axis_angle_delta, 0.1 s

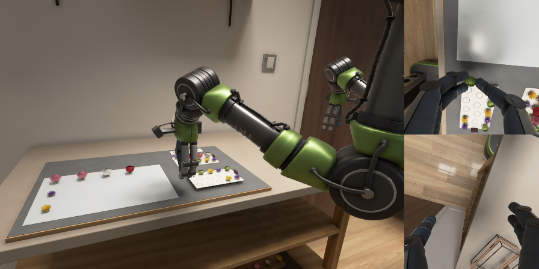R 559 -247 124, -1 0 -100, -42 91 0, 123, tips 0 -71 145, 12 70 146, -12 70 146. L 410 441 69, 0 1 -100, 100 4 0, 11, tips 0 15 145, 12 -14 147, -12 -12 147. Base. Camera -140 607 337, 90 -35 -28, -35 -94 4

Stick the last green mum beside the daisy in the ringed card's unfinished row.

right position: 0.0 0.0 0.0; rotation: 0.90 -0.43 0.05 0.1; gripper: 12.4; thumb: 0.0 0.0 0.0; index: 0.0 0.1 0.0; middle: 0.0 0.1 0.0
left position: 0.2 -6.8 -0.4; rotation: -0.96 -0.12 -0.27 0.3; gripper: 0.0; thumb: 0.0 -0.3 -0.1; index: 0.0 0.3 -0.1; middle: 0.0 0.1 0.0
base: 0.0 0.0 0.0
